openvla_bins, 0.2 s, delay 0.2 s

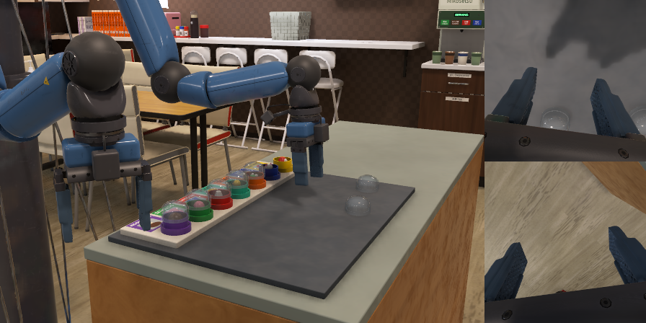R -187 88 753, 0 96 27, 93 -11 36, 94. L 147 31 1197, 8 97 21, 55 -22 80, 63. Base. Camera 1226, -1 -96 -27

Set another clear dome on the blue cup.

128 128 128 128 128 128 255 156 134 112 129 127 131 170 128 128 128
